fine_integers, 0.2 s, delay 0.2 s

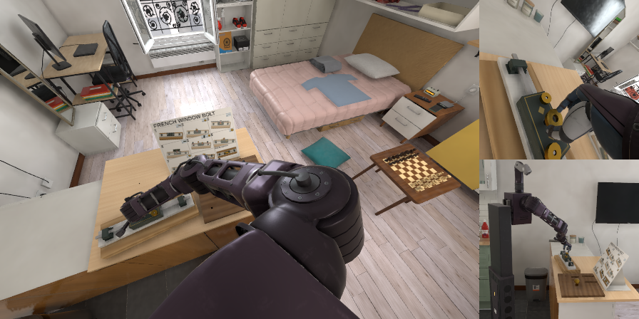R 546 74 130, 0 0 -100, 99 15 0, 16, tips 13 20 104, 12 59 106, 5 38 53, -8 36 47, -18 35 43. Base. Head -48 55. Camera 100 -55 809, 38 -43 -82, -74 -67 0
54566,7432,12978,-20465,-23829,-6,1642,1343,1960,10413,1195,5909,10550,539,3816,5288,-820,3605,4682,-1845,3512,4282,0,0,0,-8367,9590

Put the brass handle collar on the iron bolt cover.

54541,7458,11920,-20468,-23836,-7,152,1445,3263,10110,1437,4553,10172,540,3825,5291,-827,3611,4664,-1820,3518,4294,19,4,-2,-8363,9591
